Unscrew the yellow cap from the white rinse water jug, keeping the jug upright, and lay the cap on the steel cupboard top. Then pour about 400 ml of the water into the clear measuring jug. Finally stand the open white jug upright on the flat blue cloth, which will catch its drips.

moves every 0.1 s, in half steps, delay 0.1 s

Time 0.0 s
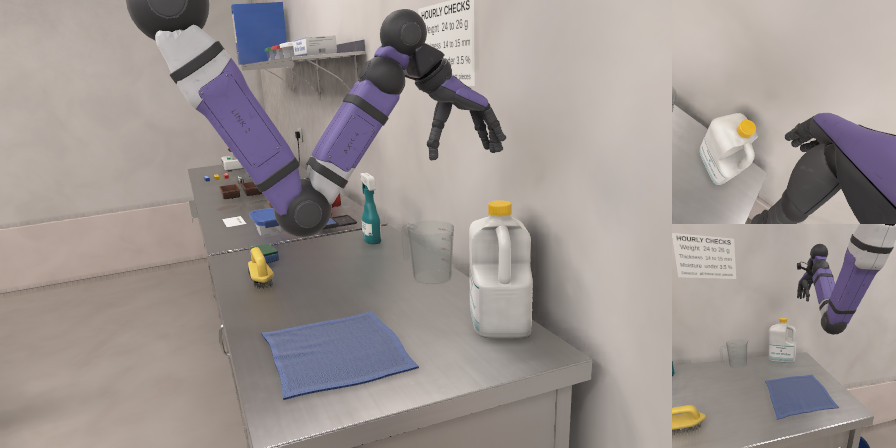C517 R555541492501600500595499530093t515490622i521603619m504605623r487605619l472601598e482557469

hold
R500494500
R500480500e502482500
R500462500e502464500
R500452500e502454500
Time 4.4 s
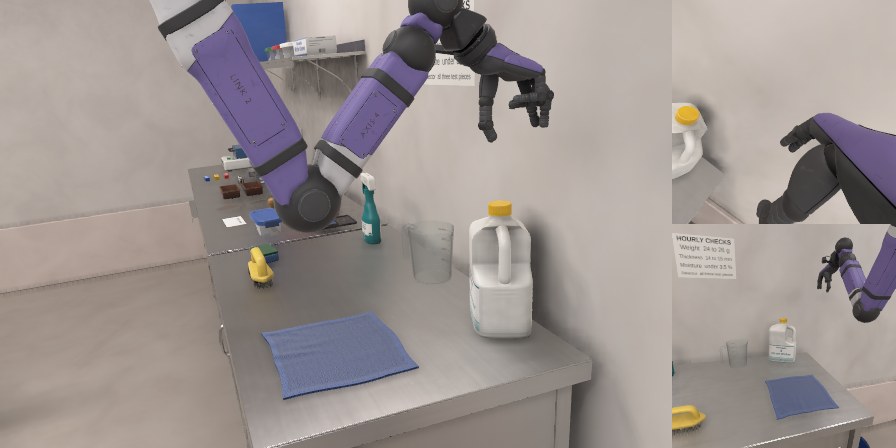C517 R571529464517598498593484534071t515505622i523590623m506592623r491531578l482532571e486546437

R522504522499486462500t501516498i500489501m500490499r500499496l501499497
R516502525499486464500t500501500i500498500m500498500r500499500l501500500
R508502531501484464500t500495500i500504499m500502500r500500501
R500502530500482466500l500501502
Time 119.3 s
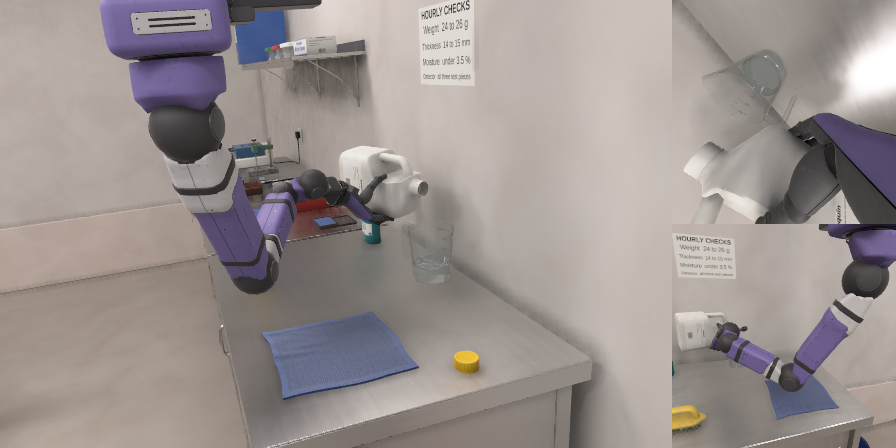C517 R527588600581481556512598515093t510491622i522610617m505610621r487612616l472604597e449600509

R502496500504500500500
hold
hold
hold
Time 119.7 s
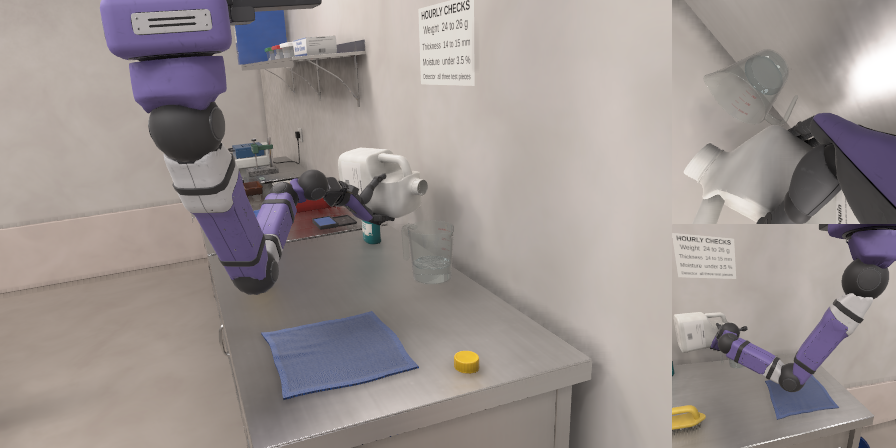C517 R527588600580481556513598515093t509491622i522610617m505610621r488612616l472604597e449600509

hold
hold
R502494504506502504500
R502494504510504507500
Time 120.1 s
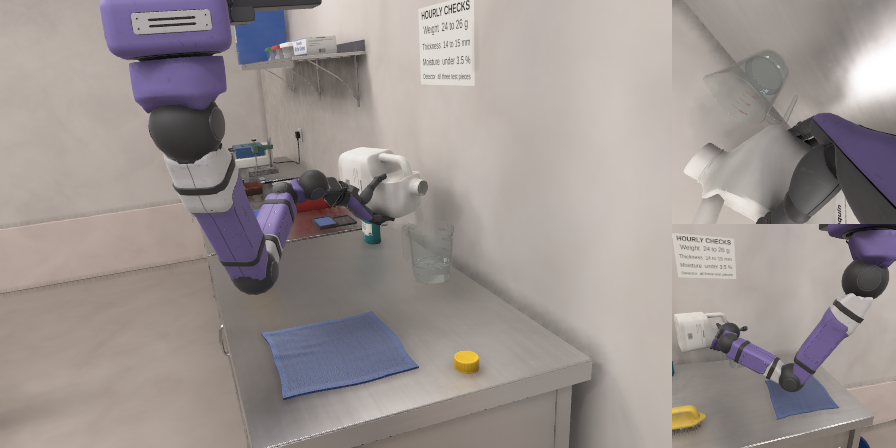C517 R527588600581481556512598515093t510491622i522610617m505610621r488612616l472604597e449599509

R502492506511504509500
R502494504509502511500
R504492504509504511500
R504494504511504511500
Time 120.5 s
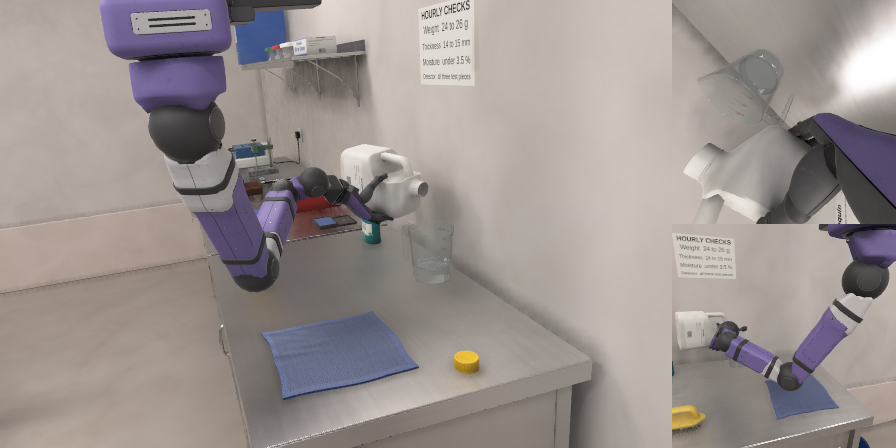C517 R527588600583484554507598518093t510491622i522610617m505610621r488612616l472604597e449599511

R502496504511504511500
R502494504509504511500
R502492506509504509500
R504494506509502509500
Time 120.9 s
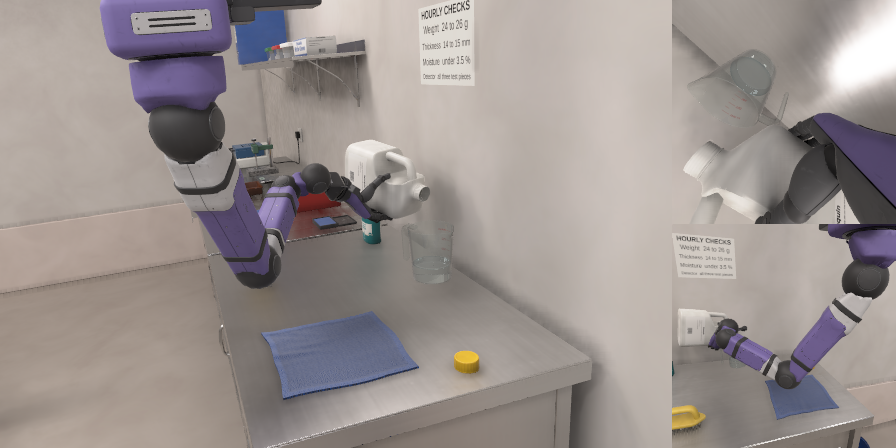C517 R527587601586488550500597523093t511491622i522610617m505610621r488612616l472603597e450597513

hold
hold
R500494502504500500500
hold
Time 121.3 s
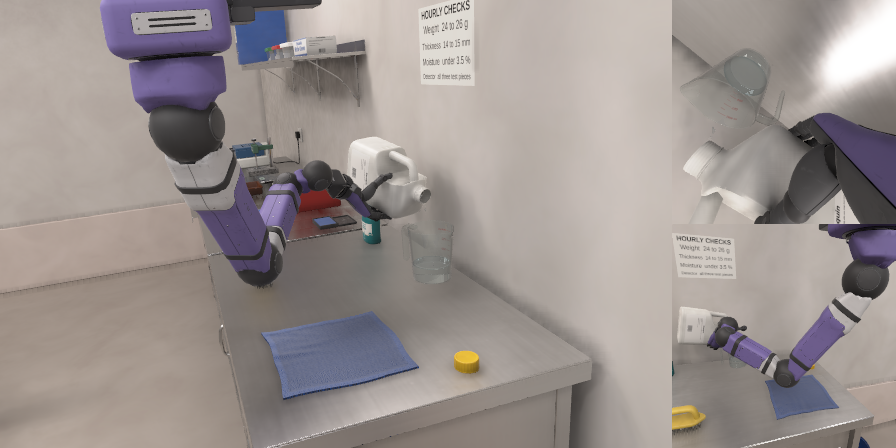C517 R528587601586490549497597525093t512491622i522610616m505610621r487611616l472603597e451597513

hold
hold
hold
hold
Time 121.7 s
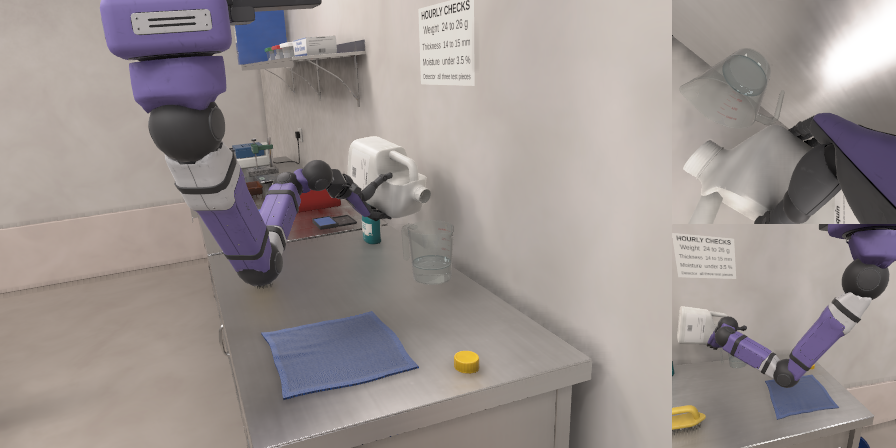C517 R528587601586490549497597526093t512491622i522610616m505610621r487611616l472603597e451597513

hold
hold
hold
hold
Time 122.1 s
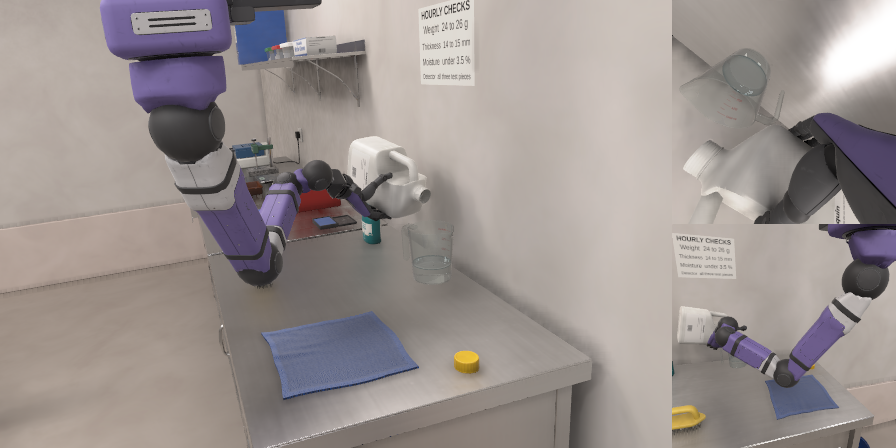C517 R528587601586490549497597526093t512491622i522610616m505610621r487611616l472603597e451597513

hold
R502496502504502502500
R502496502506504504500
R504494504508504507500
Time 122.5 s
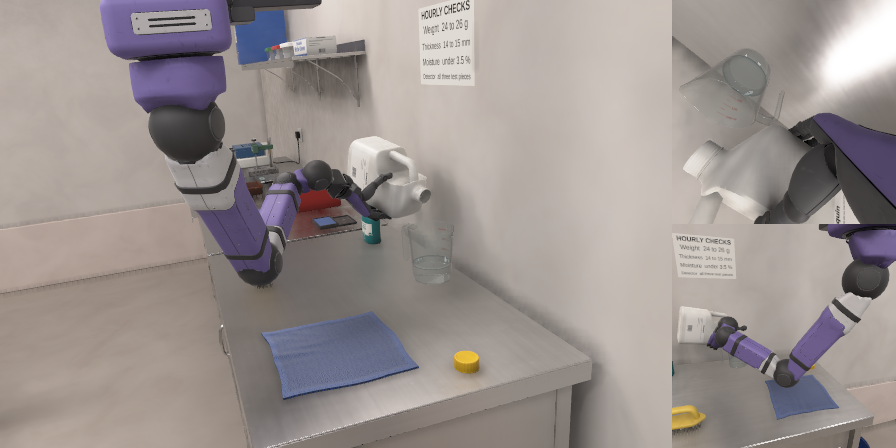C517 R528587601587490549496597526093t512491622i522610616m505610621r487611616l472603597e451597514

R504494502508502507500
R504494502508502507500
R504494502508502507500
hold
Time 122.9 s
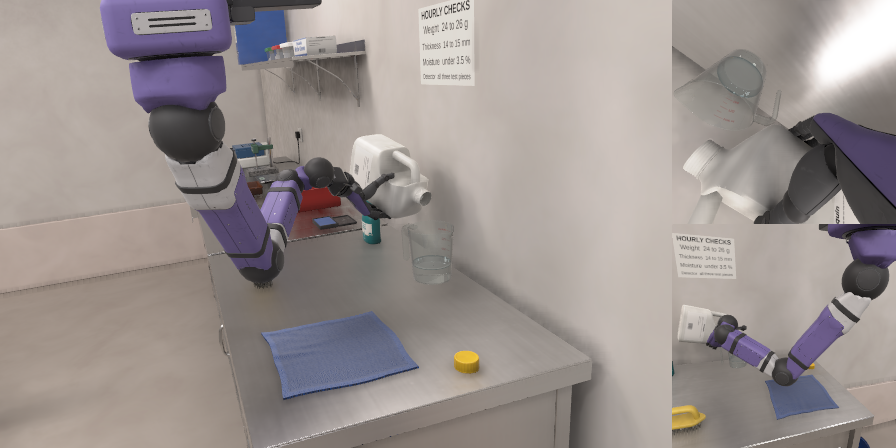C517 R528587601588494547491595529093t512491622i522610616m505610621r487611616l472603598e452595515

hold
hold
hold
hold
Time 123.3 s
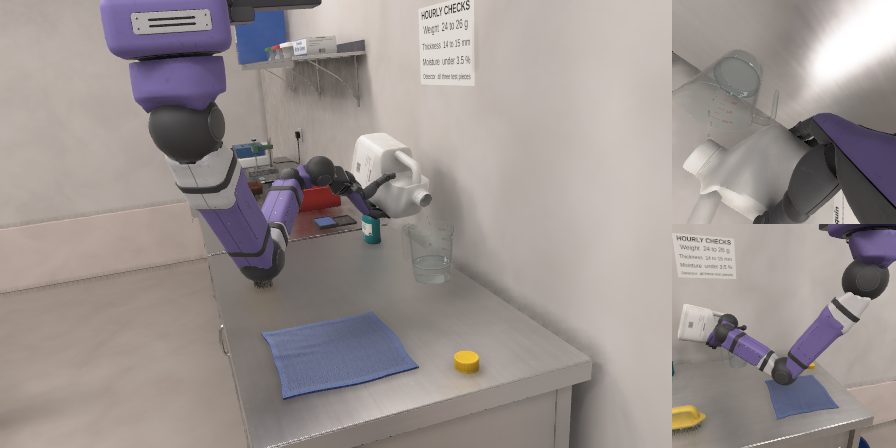C517 R529587602588495546490595530093t513491622i522610616m505610621r487611616l472603598e452595515

hold
hold
hold
R502494502504502502500
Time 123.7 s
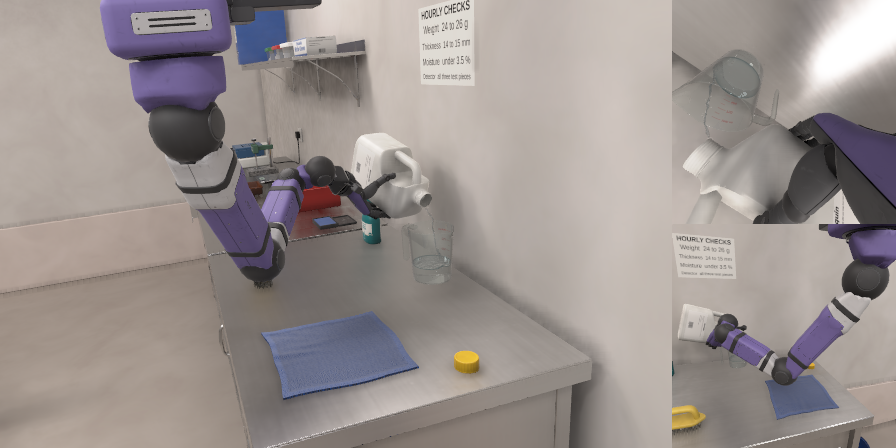C517 R529587602588495546490595530093t513491622i522610616m505610621r487611616l472603598e452595515

R502494502506504504500
R504492502506504506500
R504494502506502506500
R504492504508502507500
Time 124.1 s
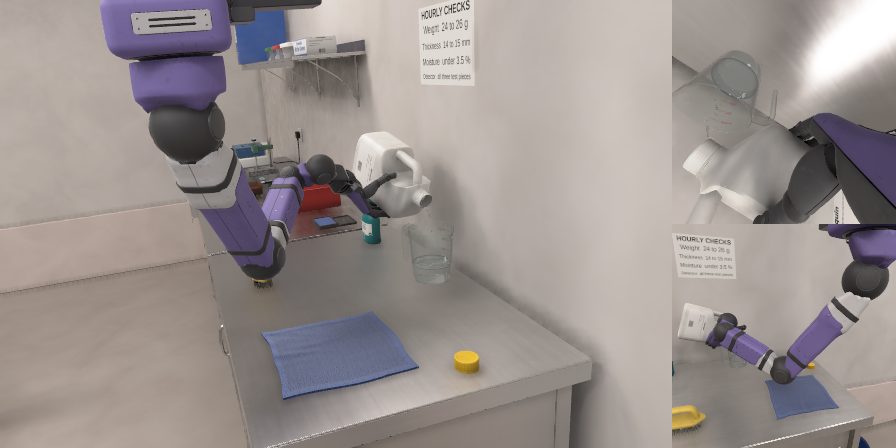C517 R529587602590497544487594532093t513491622i522610616m505610621r487611616l472603598e453594517

R504490502508504505500
hold
hold
hold
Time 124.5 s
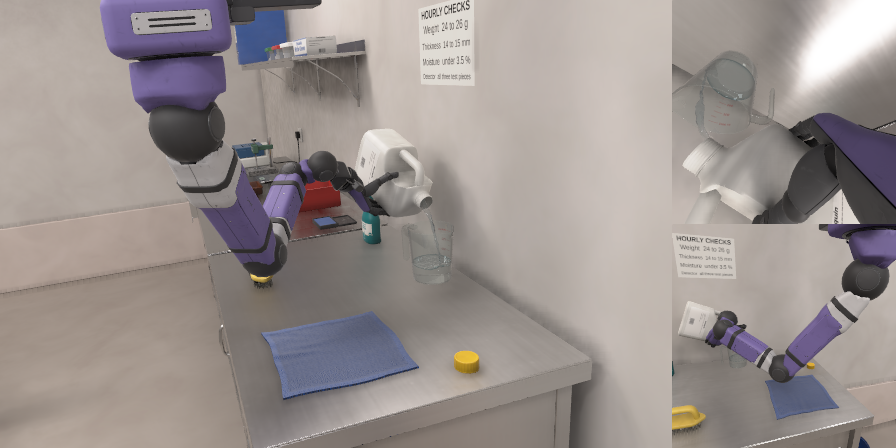C517 R530586602590499543485593535093t514490622i522610616m505610621r487611616l472602598e453594518

hold
R500496502
hold
hold
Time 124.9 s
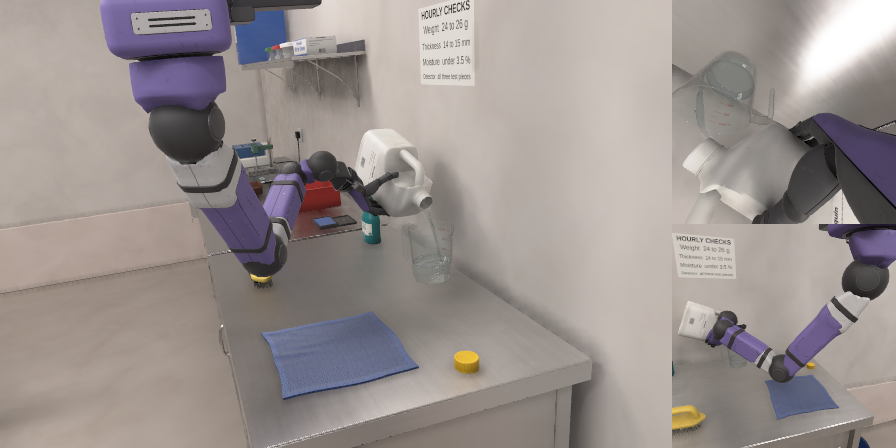C517 R530586602590499543485593534093t514491622i522610616m505610621r487611616l472602598e453594518

hold
R496500500497496490500
R492506497491492481500
R490506495490490477500
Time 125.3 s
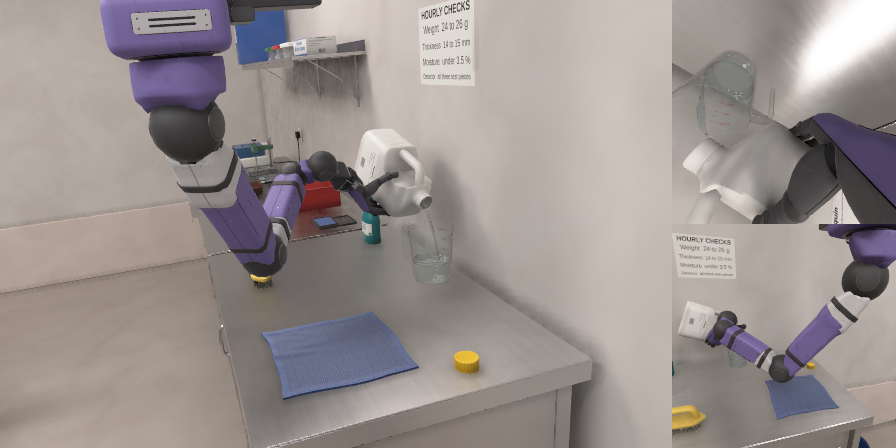C517 R529586602590496544488594532093t514490622i522610616m505610621r487611616l472602598e452595516

R492502495490490475500
R494500496490490475500
R494500494490492477500
R496500494489492479500
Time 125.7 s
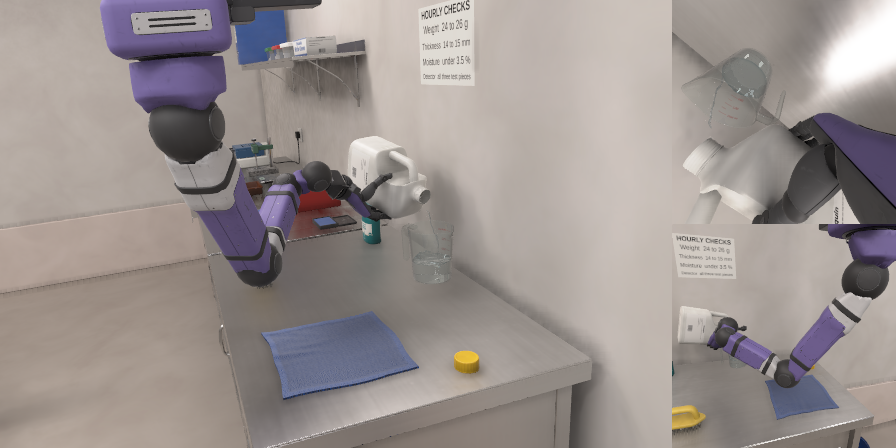C517 R527588601585487551502597522093t513490622i522610616m505610621r487611616l472602598e450598511

R498500494489492479500
hold
R500496500
hold
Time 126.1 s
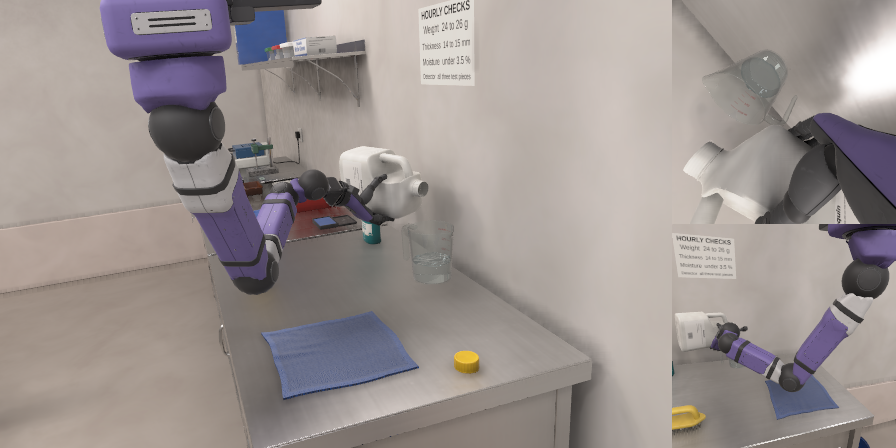C517 R527588600581481556512598515093t510491622i522610617m505610621r487612616l472603597e449600509

hold
hold
hold
hold
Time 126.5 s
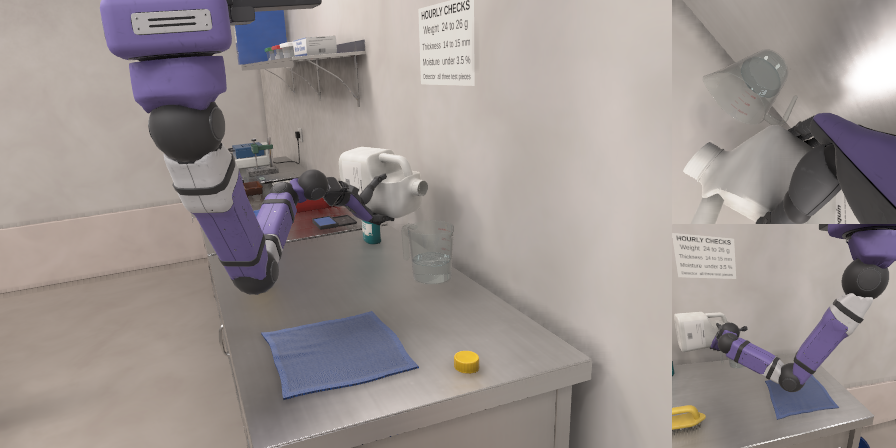C517 R527588600581481556512598515093t510491622i522610617m505610621r487612616l472603597e449600509

hold
hold
hold
hold
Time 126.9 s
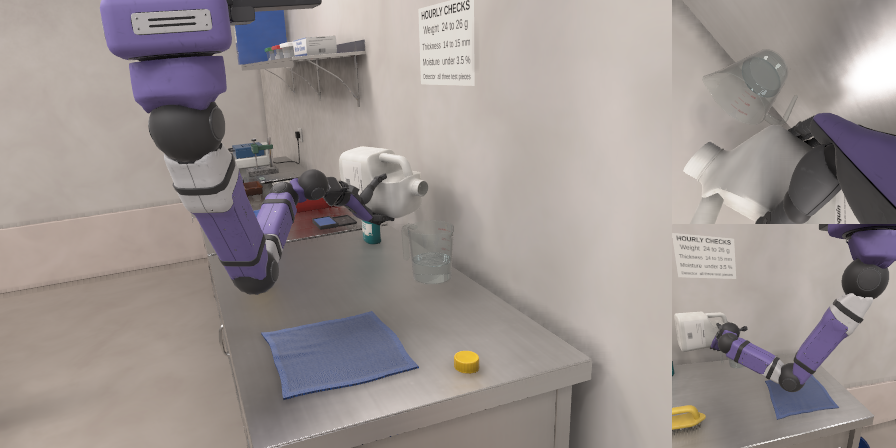C517 R527588600581481556512598515093t510491622i522610617m505610621r487612616l472603597e449600509

hold
hold
hold
hold
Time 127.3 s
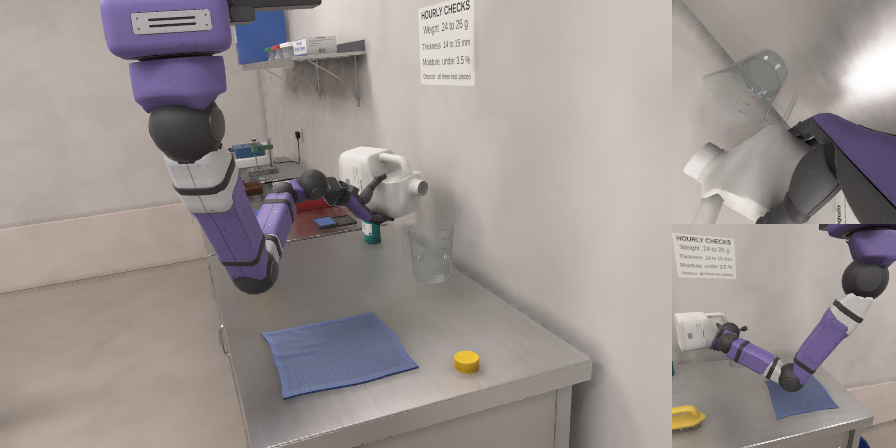C517 R527588600581481556512598515093t510491622i522610617m505610621r487612616l472603597e449600509

hold
hold
hold
R502496500500498496500
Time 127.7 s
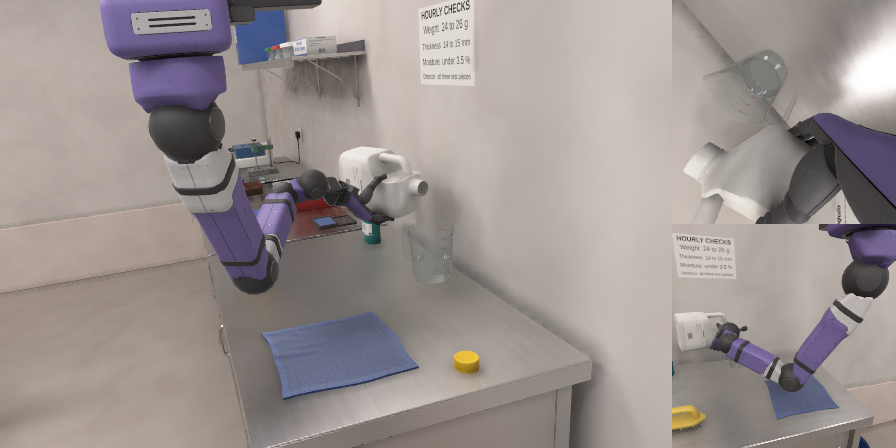C517 R527588600581481556512598515093t510491622i522610617m505610621r487612616l472603597e449600509

R500496500497498492500
R498498496493496483500
R494496498490492477500
R488494497488486473500
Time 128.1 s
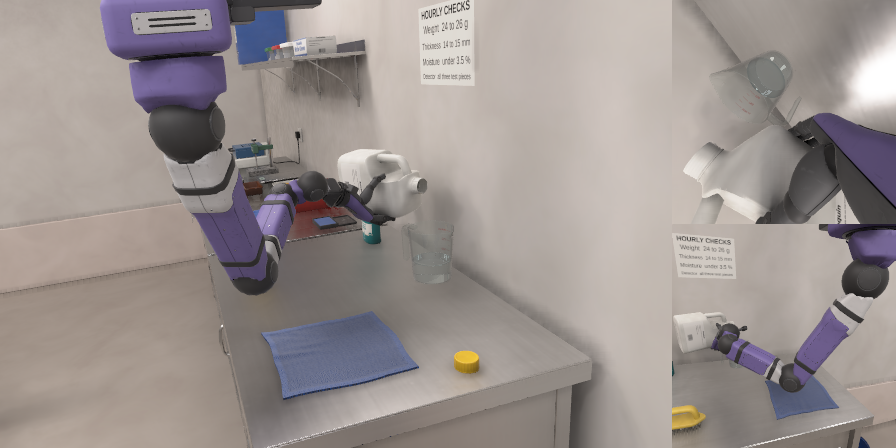C517 R526588600578478559520597510093t510491622i522610617m505610621r487612616l472603597e448601507

R480486501490484471500
R472484500492482471500
R468480502494482473500t509552497r500494502l499496503
R466482502494480473500
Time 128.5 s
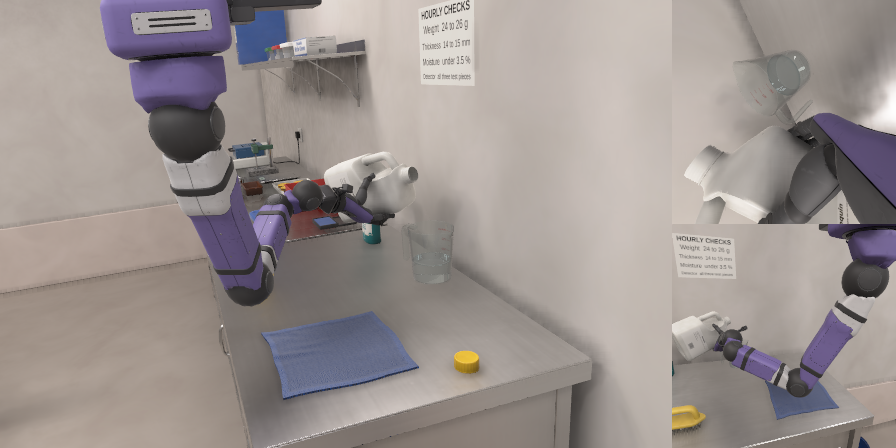C517 R521586600564470570540592503093t508491621i522609617m505610621r488612615l473604596e446604500

R464482499496480472500t512552497
R464484495496482472500
R464484493494482471500t512552497r499495502l498495503
R464486493494482471500
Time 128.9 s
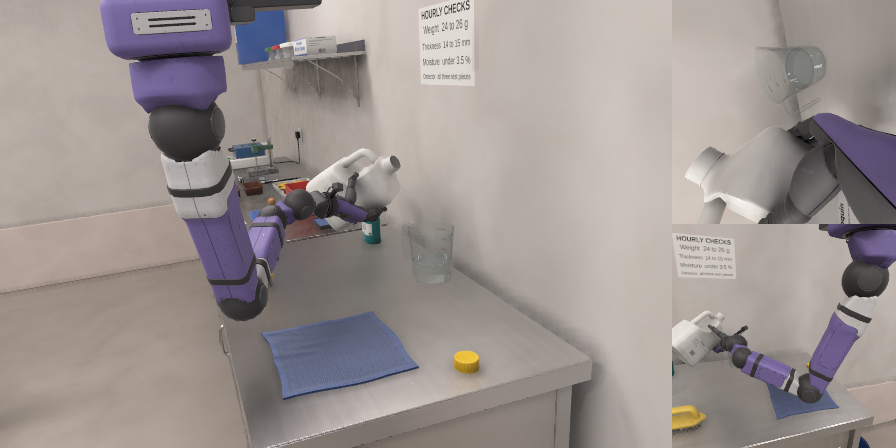C517 R513582599547463580558582504093t508491621i522609617m505610621r488612615l473605596e444608490

R465488491494482471500
R465490489494482473500t513552497r500496502l498496503
R465492487494484473500
R465494483494484471500
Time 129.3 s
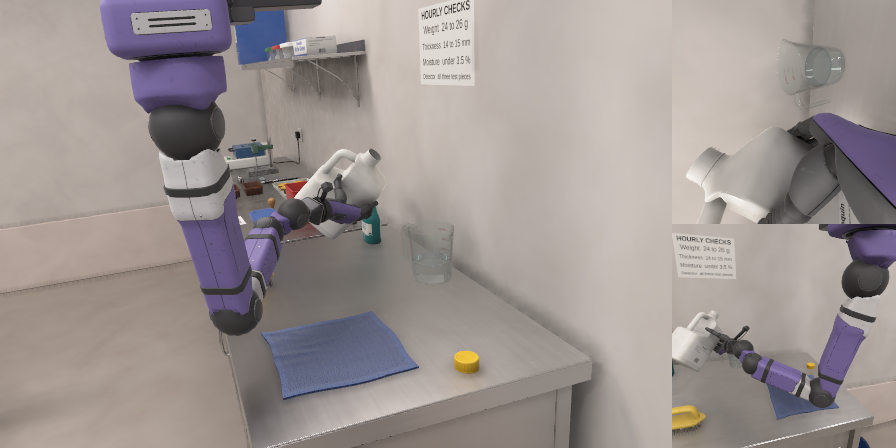C517 R504581597528462588573568506093t509491622i522609617m504610621r487612615l472605596e442610480

R465496481494484471500m500479503r500494502l498494504
R467496480494484471500
R467498480492484471500
R468500478492486471500i498471506r500497501
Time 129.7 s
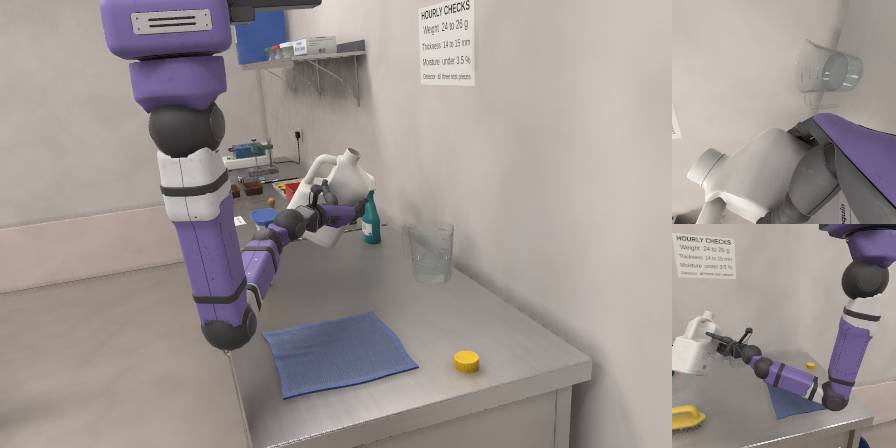C517 R497580594511464592585552510093t510490622i522608617m504609622r487611616l472604597e441611472

R470500474492486471500
R470500472492486471500
R472500470492488471500
R472502470492488471500t509552496i499472506m502480502
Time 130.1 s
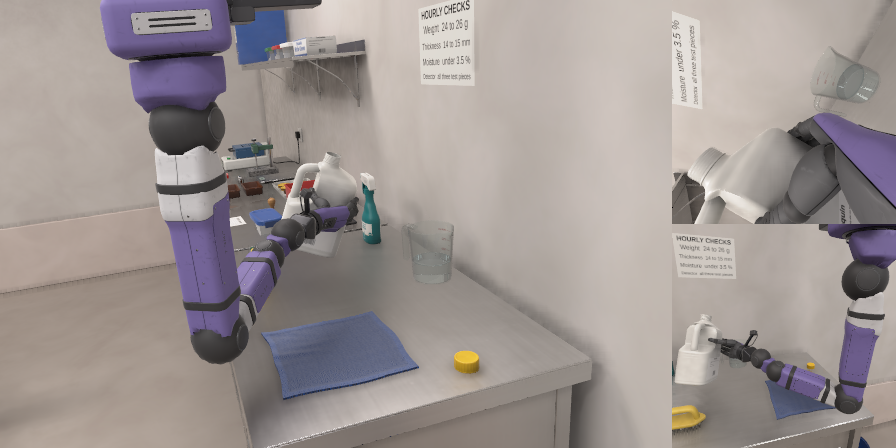C517 R489581588492472596594531516093t511490622i521608617m503609622r487611616l472604597e438611459

R472502468492488469500
R472504466492488471500t508553496
R472502466492488473500
R476502474495490480500
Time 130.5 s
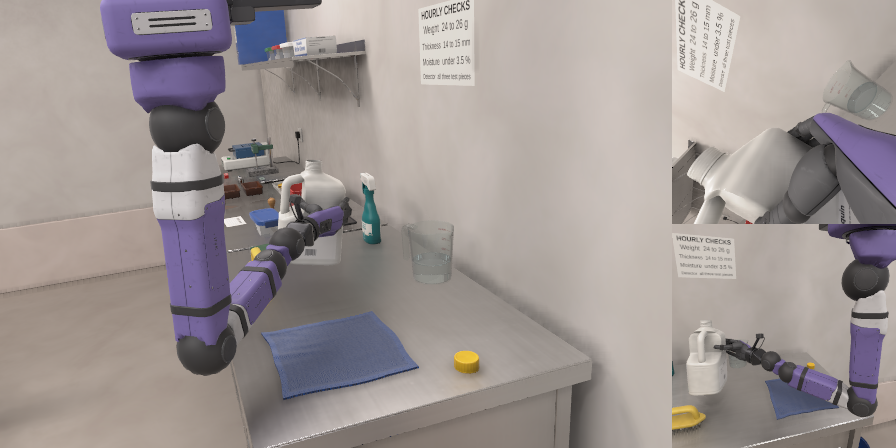C517 R483583581479483596597511523093t511490622i521608617m503609622r487611616l471603597e434610450

R485500483499494486500t507553496i500472506
R492500493500498494500
hold
hold
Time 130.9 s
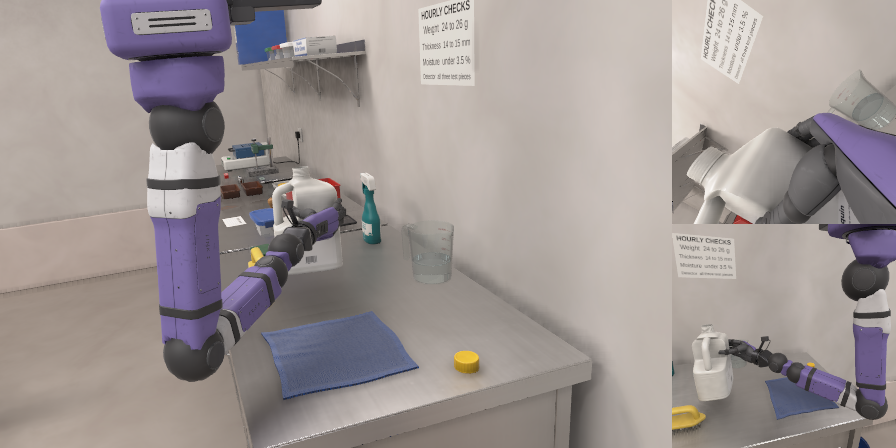C517 R479584577474488596597502526093t510490622i521608617m504609622r487611616l471604597e432610448

hold
R502496502500500502500
Rt506553496m503481502 B500499500
B500494500
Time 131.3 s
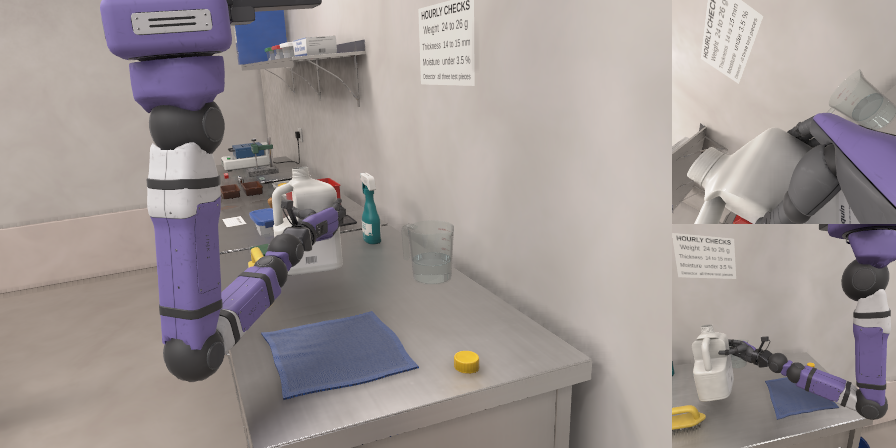C517 R480584578474488596597502526093t511490622i521608617m504609622r487611616l471603597e432610448

B500485500
B500474500
B500464500
B500454501
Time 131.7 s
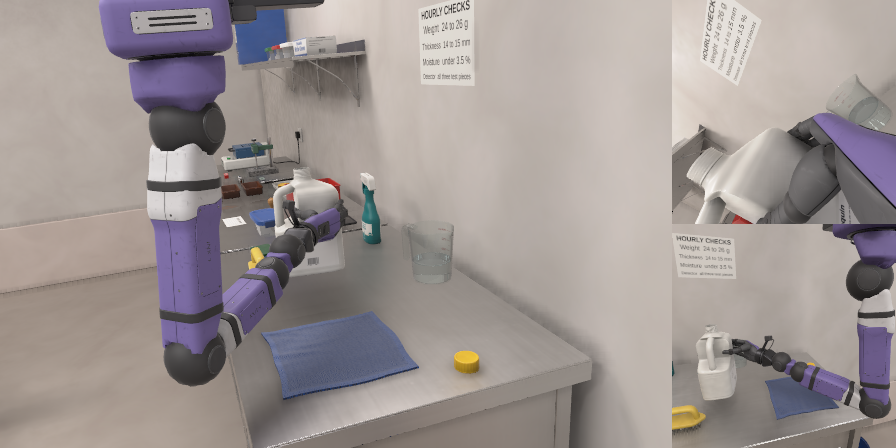C517 R482584571474488596597502526093t509490622i521608617m504609622r487611616l471604597e435610439

B500446501
B500439501
B500434500
B500431500
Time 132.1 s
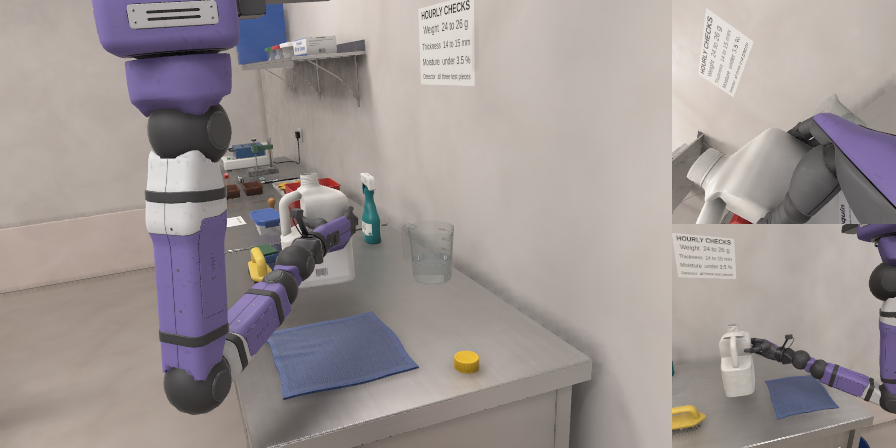C517 R488584552474488596596502526093t509490622i521608617m504609622r487611616l472604597e440610422

B499429501
Ri499473506r499496502 B499430501
B500431501
B500435500
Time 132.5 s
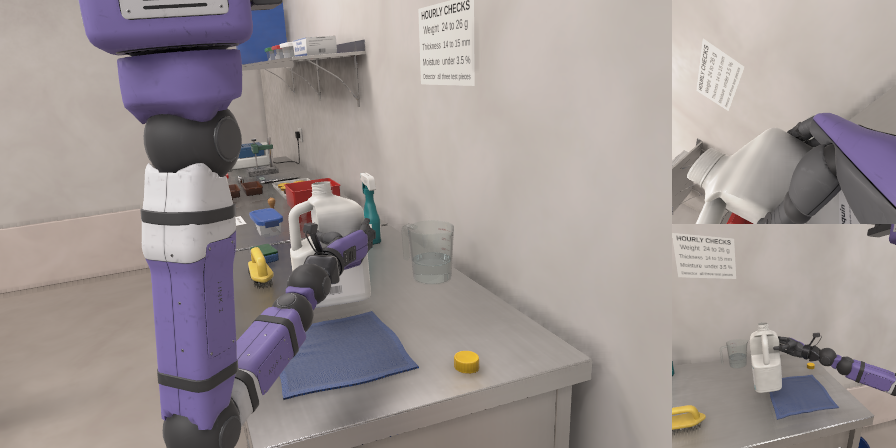C517 R496584524474488596596502526093t509490622i521608617m504609622r487611616l471604597e449610394

B499440501
Rt509553496r500495502 B499447501
B500455501
B500464500
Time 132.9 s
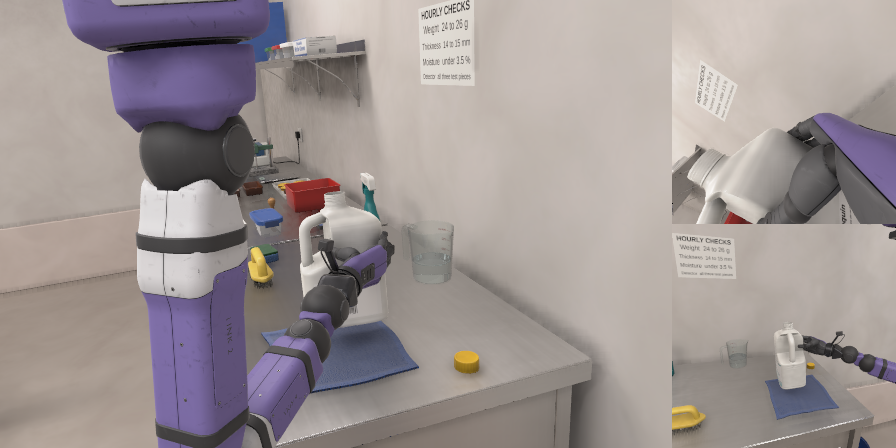C517 R504584500474488596596502527093t509490622i521608617m504609622r486611616l471604597e457610370

B500474500
B500485500
hold
hold
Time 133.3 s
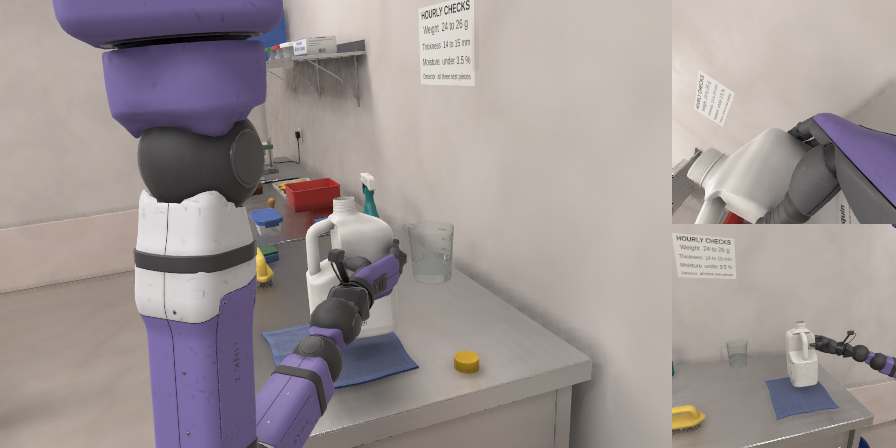C517 R508584489474489596596502527093t510490622i521608617m504609622r486611616l471604597e461610359

hold
Rt506553496i500474506l499495503
hold
hold
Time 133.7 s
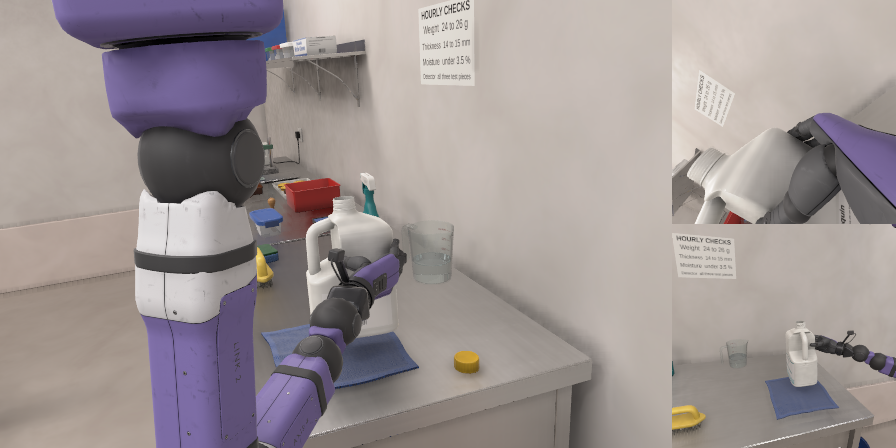C517 R507584489474488596596502527093t510490622i521608617m504609622r486611616l471604597e461610359

R494502500504498502500
R488510499506496502500
R476522496508494501500
R468530496510490501500
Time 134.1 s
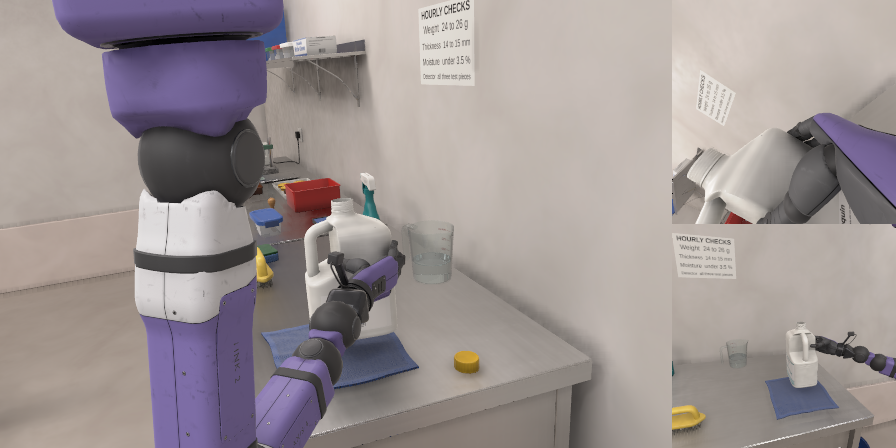C517 R506586489472486595596502528093t509490622i521608617m505609622r486611616l471604597e460609357

R464536495512488501500
R468538496512490501500
R480532499508494501500
R490528499
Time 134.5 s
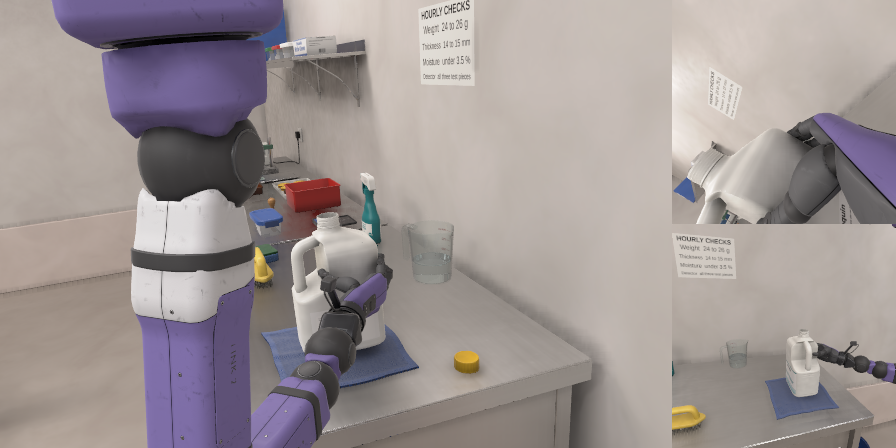C517 R499593488465480592594499535093t509490622i521608617m505609622r486611616l471604597e460609355

R498522502
R500520502
R502516502
R500512502
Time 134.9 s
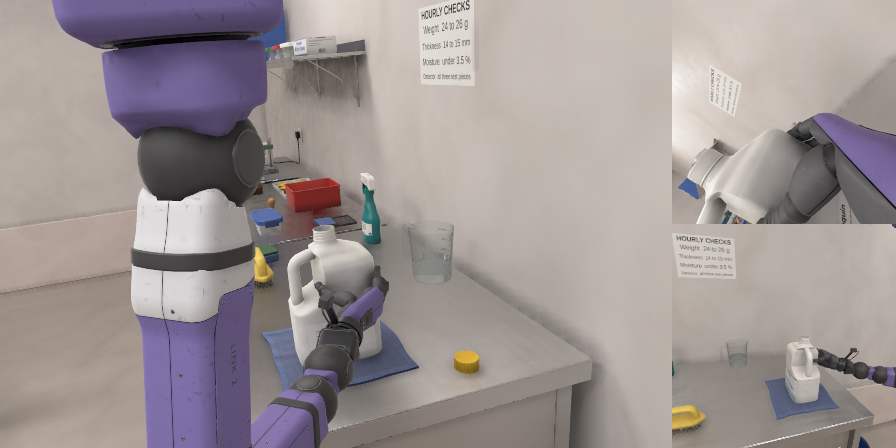C517 R498598488465480591593499535093t510490622i521608617m505609622r486611616l471604597e460609355

R500510502
R498510500
Rt502553496m501481502l498495503
hold
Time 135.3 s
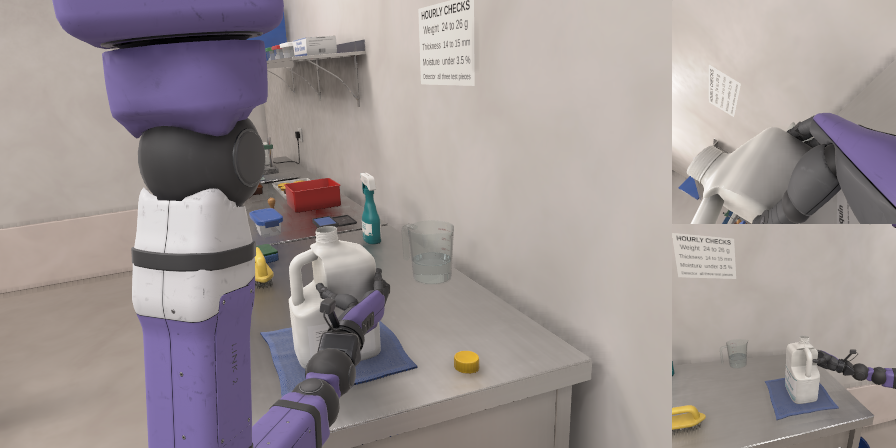C517 R499599488465479591594498535093t514490622i522608617m505609622r487610616l472603598e460609355

Rt499553495i499474506
hold
R498498500502500502500
Rt498553495r500495502l498495503
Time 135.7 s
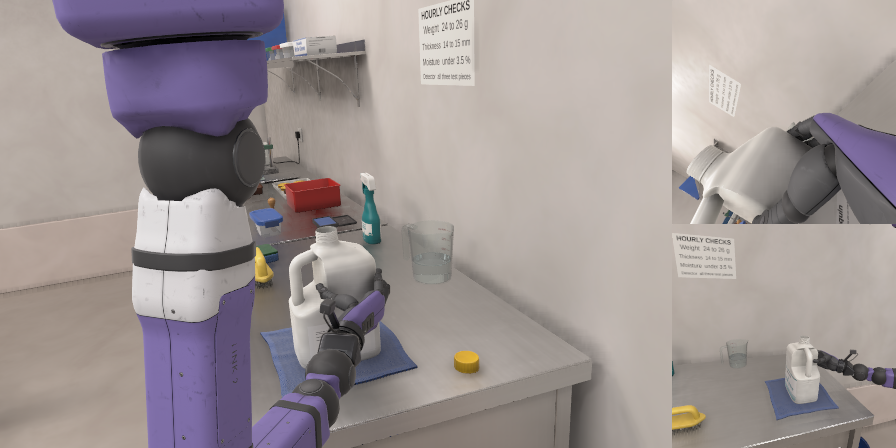C517 R499599488465479591594498535093t514490622i522608617m505609622r487610616l472603598e460609355

hold
hold
R500498500
Rt498553495r501495502l499495503
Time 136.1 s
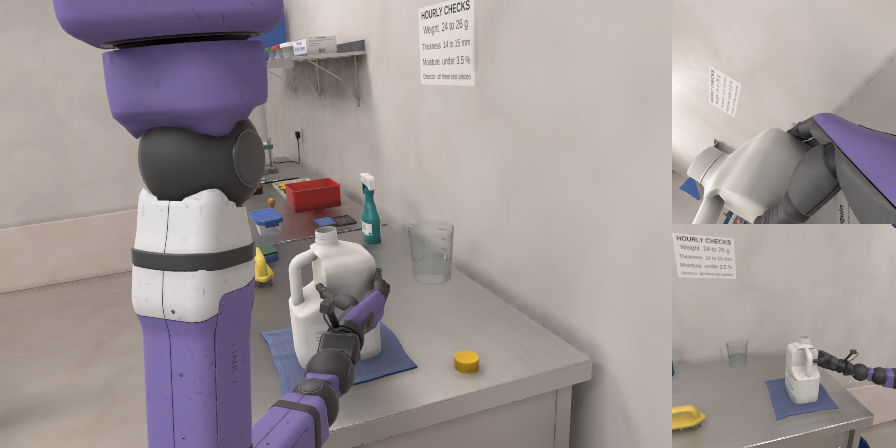C517 R498599488465479591594499535093t512490622i522608617m505609622r487610616l472603598e460609355

hold
hold
Rt498551497i500476506m502482502
R500502500500500500500t498525502i500489504m501492502r500497501l500498501
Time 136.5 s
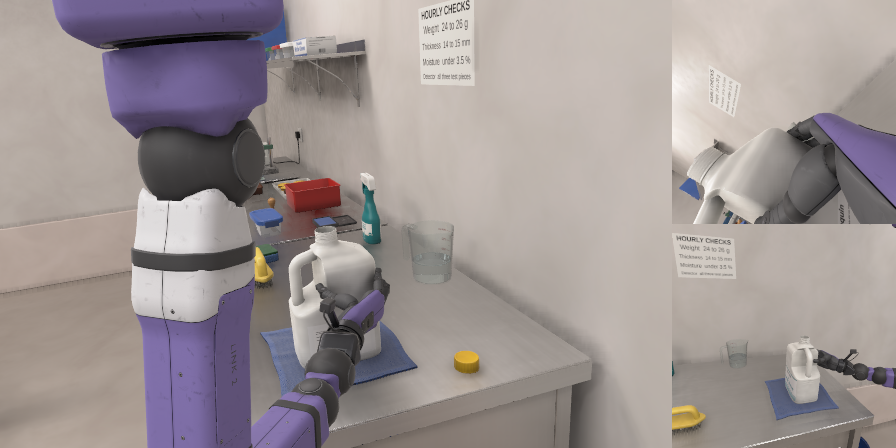C517 R498599488465479591593499536093t511490622i522608617m505609622r487611616l472603597e460609355

Rt501500500i500501500m500501500r500501500l500501500
Rt500498499i500502499m500502499r500502499l500502499
Rt500498499i500503498m500503498r500503498l500501500
Rt499497498i500505497m500503497r500503498l500501499
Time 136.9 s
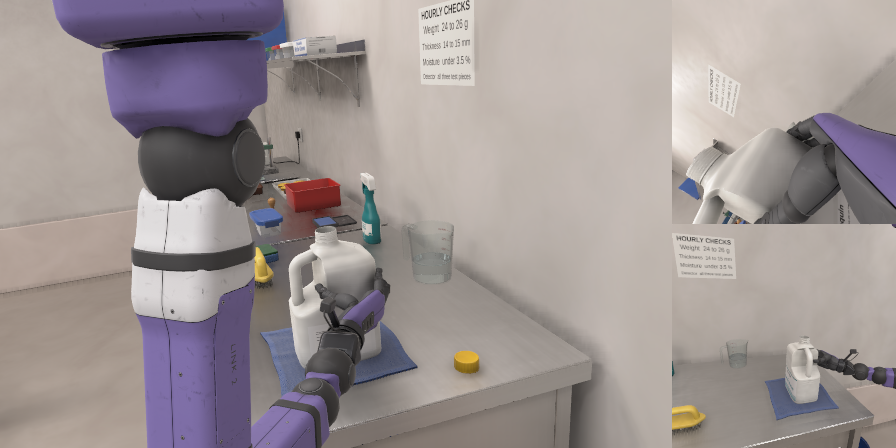C517 R499599488465479591593499535093t512488621i522610616m505611621r487612616l473604597e460609355

Rt500494497i499507495m499507495r500509494l499507495
Rt502488494i499512489m499512490r500512491l497516485
Rt502480487i499515486m499518484r500515488l496517483
Rt501483488r500510491l497510488
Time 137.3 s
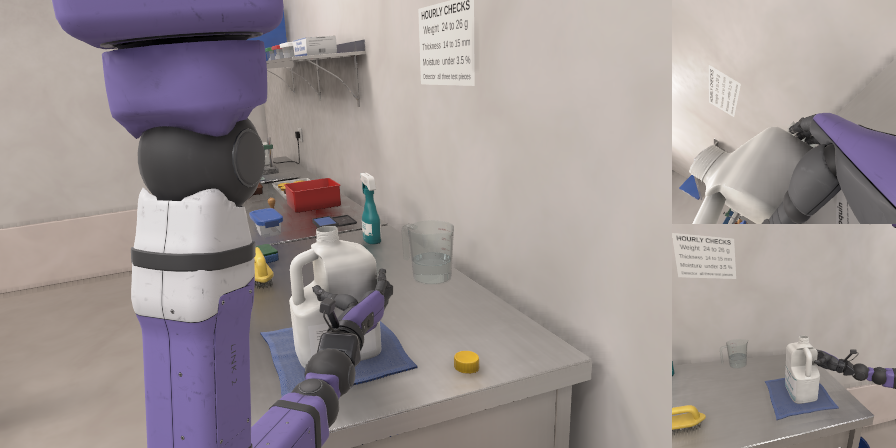C517 R498599488465479591593499536093t513478617i521621608m504621613r487623608l471616587e460609355

Rt501489490i500507493r500507493l498504494
Rt501496495l499502497
hold
R500502498
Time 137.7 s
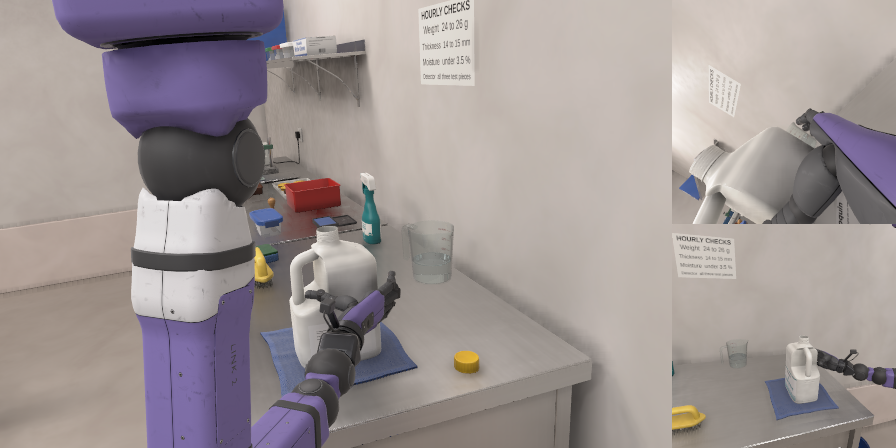C517 R498599488465479591593499536093t514463606i521630599m504632603r487632600l468623578e460609355

R501506492
R505506480498500500500
R508502469
R513494461
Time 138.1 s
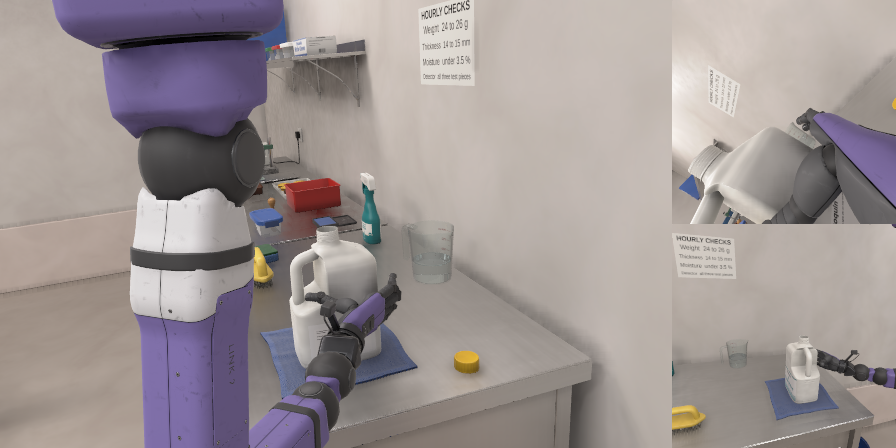C517 R499600486465479591593499535093t515463605i521630599m504632602r487632599l468624577e458608354

R515490459
R521480455
R528470452
R534464450
